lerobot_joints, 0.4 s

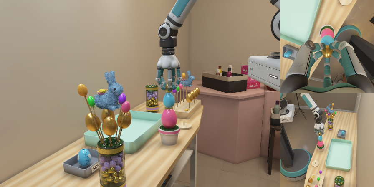R joints 35 29 112 0 39 -167, 461 -282 281, 0 0 -100, -68 74 0, 30, tips 0 -23 147, 21 -7 147, 14 18 147, -14 18 147, -22 -7 147. Torso joints 827. Base. Camera 462 848 507, 12 -97 -22, -99 -11 -4
{"j1.pos": 35.0, "j2.pos": 29.0, "j3.pos": 112.3, "j4.pos": -0.3, "j5.pos": 38.7, "j6.pos": -167.4, "grip.pos": 19, "thumb_x.pos": 0.0, "thumb_y.pos": -22.7, "thumb_z.pos": 147.2, "index_x.pos": 21.1, "index_y.pos": -6.9, "index_z.pos": 147.3, "middle_x.pos": 13.5, "middle_y.pos": 18.3, "middle_z.pos": 147.5, "ring_x.pos": -13.6, "ring_y.pos": 18.4, "ring_z.pos": 147.5, "little_x.pos": -22.3, "little_y.pos": -7.4, "little_z.pos": 147.3, "t1.pos": 827.1, "forward.pos": 0.0, "left.pos": 0.0, "turn_left.pos": 0.0}

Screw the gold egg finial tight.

{"j1.pos": 35.0, "j2.pos": 29.4, "j3.pos": 112.2, "j4.pos": -0.4, "j5.pos": 38.3, "j6.pos": -158.3, "grip.pos": 8, "thumb_x.pos": 0.0, "thumb_y.pos": -3.5, "thumb_z.pos": 136.9, "index_x.pos": -2.5, "index_y.pos": 0.5, "index_z.pos": 132.7, "middle_x.pos": -0.7, "middle_y.pos": -0.9, "middle_z.pos": 132.9, "ring_x.pos": 1.7, "ring_y.pos": -2.0, "ring_z.pos": 132.1, "little_x.pos": 1.4, "little_y.pos": 0.0, "little_z.pos": 132.7, "t1.pos": 827.0, "forward.pos": 0.0, "left.pos": 0.0, "turn_left.pos": 0.0}
